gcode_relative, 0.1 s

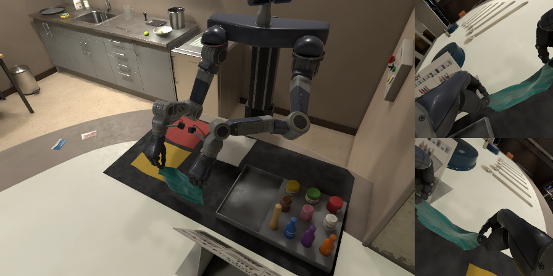R 609 -252 184, 3 12 -99, 99 -13 2, 0, tips 17 39 124, 19 53 124, 7 45 63, -11 43 56, -22 42 51. L 637 -78 184, 0 -12 -99, -99 16 -2, 0, tips 17 -41 123, 18 -54 124, 6 -45 63, -10 -43 56, -22 -42 51. Base. Camera 1193 233 989, -67 -31 -67, -38 92 -4

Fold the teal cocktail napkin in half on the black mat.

T1 G91 G1 X0.5 Y-0.4 Z1.3
T2 G91 G1 X0.7 Y0.5 Z1.2 A-0.4 B-0.2 C0.0 S0.0
